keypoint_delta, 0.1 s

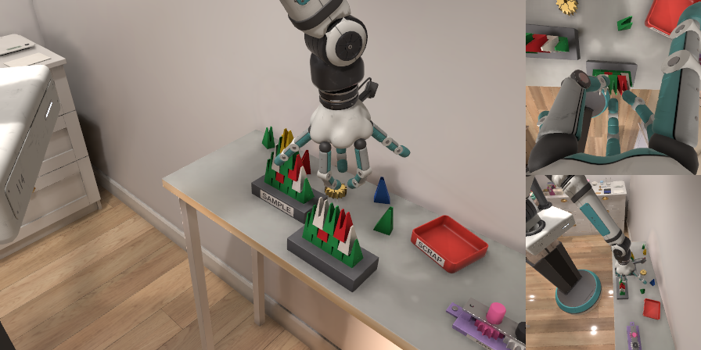R 133 463 653, 14 99 7, -6 8 -100, 30, tips 0 -23 146, 109 -35 133, 14 19 146, -14 19 146, -113 -37 129. Base. Camera 652, -1 58 82, 100 2 0

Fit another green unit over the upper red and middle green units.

R513490501485501498517497510i504499496m500500500r500500500l500500500 B500500500
